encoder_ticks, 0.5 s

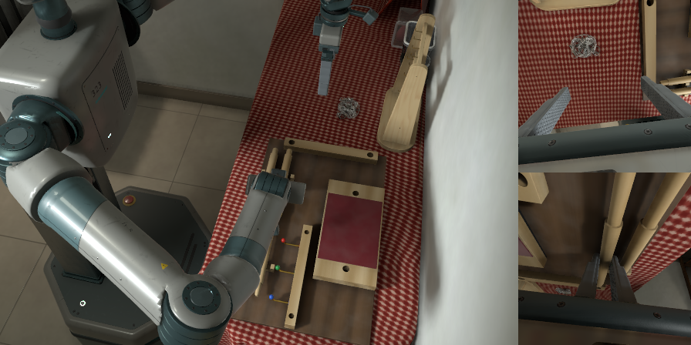R joints 86 33 -108 117 83 -36 -7, 499 33 31, -1 61 -79, -100 -2 0, 18. L joints 99 56 -92 111 -84 93 -124, 558 317 174, 0 0 -100, 1 -100 0, 128. Torso joints 598. Base. Camera 616 -713 1113, -13 58 -80, 97 22 0
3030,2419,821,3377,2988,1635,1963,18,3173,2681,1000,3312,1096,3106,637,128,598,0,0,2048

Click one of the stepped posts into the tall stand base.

3146,2411,847,3400,3099,1538,1962,0,3173,2681,1000,3312,1096,3105,637,128,598,0,0,2048
